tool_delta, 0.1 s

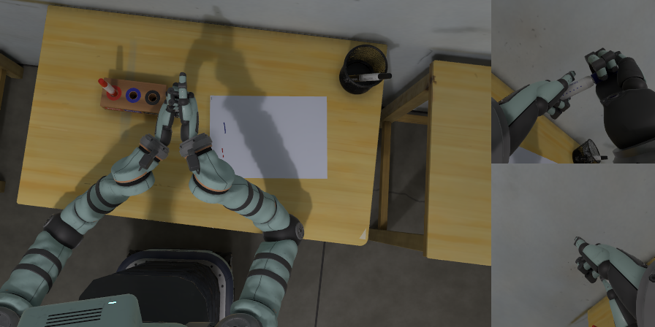R -177 1035 232, -87 -19 45, 44 11 89, 0, tips 46 84 65, 19 40 48, 4 38 45. L -95 1123 223, 96 -9 28, 27 -9 -96, 0, tips 54 -81 66, 19 -35 50, 4 -37 46. Base. Camera 1398, 0 100 9, 100 0 0

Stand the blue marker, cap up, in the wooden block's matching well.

R495500500t501500500i500503498m500504498 L506501502500500500500t500500500i500497497m500497498 B500500500
